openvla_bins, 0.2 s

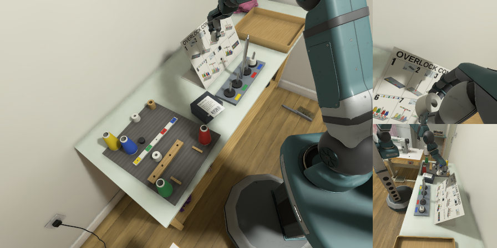R 129 -403 891, 11 54 84, -34 -77 54, 32, tips 16 22 125, 21 69 125, 4 69 125. Base. Camera 1636, -11 -54 -83

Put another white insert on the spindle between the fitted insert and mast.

160 110 120 129 135 138 47 128 128 128 128 128 128 128 128 128 128 128 128
